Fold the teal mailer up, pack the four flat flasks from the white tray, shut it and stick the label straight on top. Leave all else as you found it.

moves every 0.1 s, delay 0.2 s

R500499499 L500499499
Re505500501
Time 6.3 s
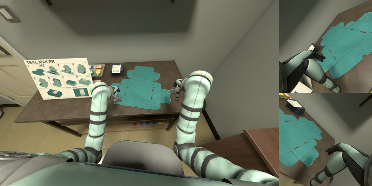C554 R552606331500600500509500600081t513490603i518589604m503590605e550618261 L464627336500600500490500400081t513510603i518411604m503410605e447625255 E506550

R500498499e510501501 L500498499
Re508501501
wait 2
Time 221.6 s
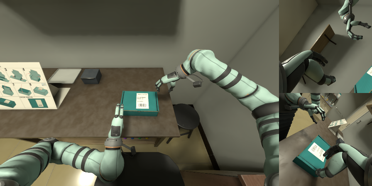C552 R534595330500600500401500513043t513512605i518567605m503567606e611570285 L480597300495538592492592461043t512489604i518433605m503433605e407610262 E500545

hold
hold
hold
hold
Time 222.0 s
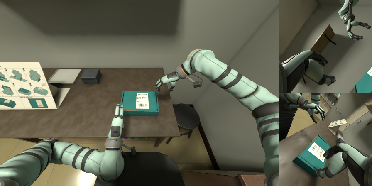C552 R534595330500600500401500513043t513512605i518567605m503567606e612570285 L480597300495539592492592461043t512489604i518433605m503433605e407610262 E500545

hold
hold
hold
hold
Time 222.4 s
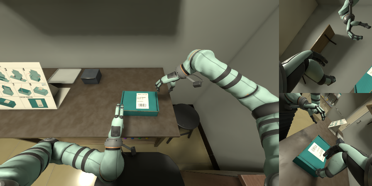C552 R534595330500600500401500513043t513512605i518567605m503567606e612570285 L480597300495538592492592461043t512489604i518433605m503433605e407610262 E500545

done
